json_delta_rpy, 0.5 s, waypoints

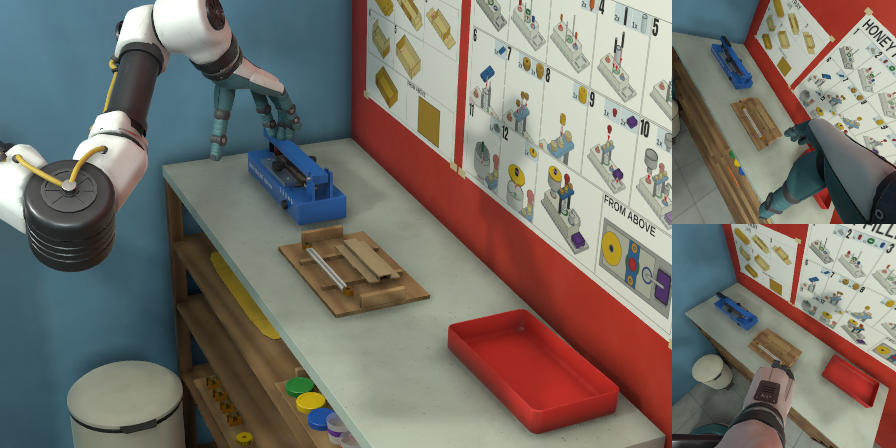R 445 -392 336, 0 0 -100, 100 0 0, 96, tips 15 -12 123, 21 106 124, 4 106 125, -13 107 122, -28 104 102. Base. Camera -552 -1399 859, 69 59 -42, 65 -76 0

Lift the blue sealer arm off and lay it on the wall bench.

{"arm": {"position": {"x": 2.7, "y": 0.1, "z": -0.8}, "rotation": {"roll": 0.0, "pitch": 0.1, "yaw": 0.0}}, "base": {"forward": 106.4, "left": 10.6, "turn_left": 14.8}}
